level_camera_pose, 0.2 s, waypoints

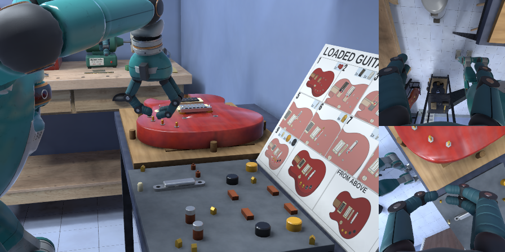R -74 251 912, 5 98 20, 97 0 -24, 12, tips 0 -15 129, 12 14 131, -12 14 131. L -296 183 1548, 1 100 0, 22 0 -98, 126, tips 0 75 145, 12 -74 147, -12 -74 147. Base. Camera 1209, 0 29 96, 100 0 0
R481563478505598520597500476012t500500500i500500500m500500500 L426546637501600500522500402126t500500500i500500500m500500500 B500500500

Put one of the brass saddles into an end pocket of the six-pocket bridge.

R478569470502597524600500491012t500499500i500501500 L426546637500600500522500402126
